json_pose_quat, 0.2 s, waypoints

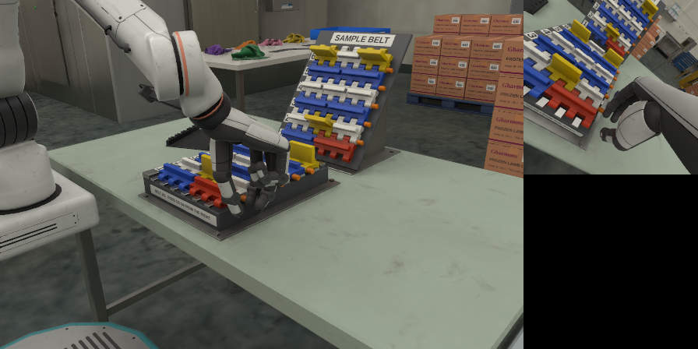R 311 -456 60, 0 0 -100, 100 0 0, 21, tips 21 45 177, 33 88 178, 9 88 177, -14 57 94, -30 56 85. Base. Camera -164 -1003 402, 64 68 -37, 72 -69 -3
{"arm": {"position": [0.311, -0.456, 0.060], "rotation": [0.001, -0.708, -0.706, 0.002], "gripper": 0.021, "thumb": [0.021, 0.045, 0.177], "index": [0.033, 0.088, 0.178], "middle": [0.009, 0.088, 0.177], "ring": [-0.014, 0.057, 0.094], "little": [-0.030, 0.056, 0.085]}, "base": [0.000, 0.000, 0.000]}

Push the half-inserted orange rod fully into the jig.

{"arm": {"position": [0.316, -0.483, 0.095], "rotation": [0.001, -0.708, -0.706, 0.003], "gripper": 0.051, "thumb": [0.021, 0.031, 0.177], "index": [0.034, 0.103, 0.178], "middle": [0.009, 0.102, 0.178], "little": [-0.030, 0.056, 0.084]}, "base": [0.000, -0.001, 0.000]}
